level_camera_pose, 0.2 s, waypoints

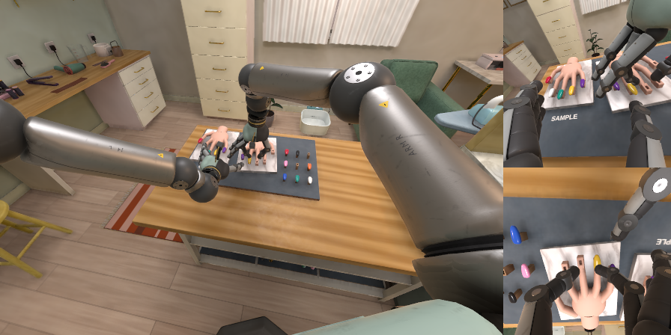R 12 503 563, -4 100 1, -100 -4 8, 22, tips 0 -21 144, 23 94 135, 0 19 146, -23 95 135. L -109 483 523, 6 40 91, 94 29 -19, 126, tips 0 76 145, 23 -74 147, 0 -74 147, -23 -74 147. Camera 1413, 0 71 70, 100 0 0
R503626391496600501400496508022t500500500i500500500m500500500r500500500 L473621381506540591594529481126t500500500i500500500m500500500r500500500

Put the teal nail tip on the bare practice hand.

R514625386496600501401496511023i500506496m500501500r500506495 L472621380506540591594530481126
